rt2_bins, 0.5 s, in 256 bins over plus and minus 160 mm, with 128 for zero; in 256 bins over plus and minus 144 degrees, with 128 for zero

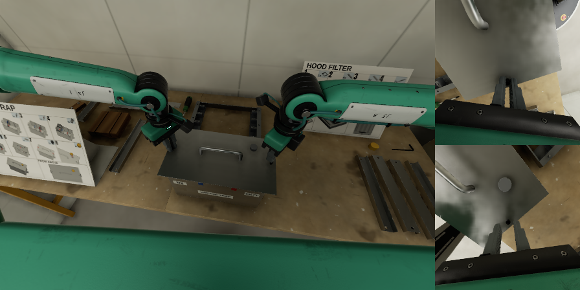R 416 -147 211, 0 0 -100, 75 -66 0, 23. L 452 173 180, -1 0 -100, -79 61 1, 8. Base. Head 3 53. Camera 129 4 636, 59 3 -80, 5 -100 0

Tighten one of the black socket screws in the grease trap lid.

0 126 126 112 128 128 128 214 128 128 128 128 128 128 255 128 128 128 128 128
